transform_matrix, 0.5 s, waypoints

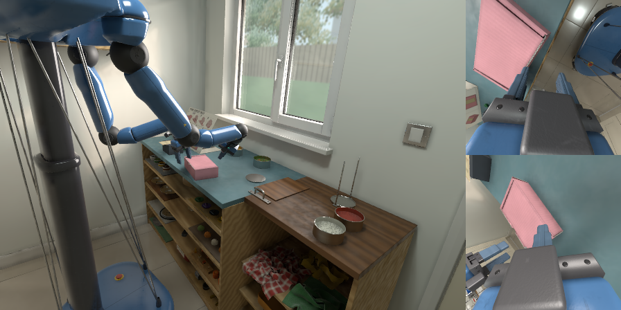R 619 -86 941, 1 62 -79, 54 -67 -51, 0. L 448 22 933, 21 1 -98, -98 -6 -21, 58. Base. Camera -301 -1031 1416, 69 64 -33, 69 -72 5
right matrix: 0.841 0.541 0.014 0.619 0.417 -0.666 0.618 -0.086 0.344 -0.514 -0.786 0.941; gripper: 0.000
left matrix: 0.061 -0.977 0.207 0.448 -0.998 -0.060 0.011 0.022 0.001 -0.207 -0.978 0.933; gripper: 0.058
base: 0.000 0.000 0.000

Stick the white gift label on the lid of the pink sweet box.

right matrix: 0.841 0.540 0.014 0.619 0.417 -0.666 0.618 -0.086 0.344 -0.514 -0.786 0.941
left matrix: 0.493 -0.853 0.170 0.454 -0.831 -0.519 -0.198 0.103 0.257 -0.044 -0.965 0.945; gripper: 0.061
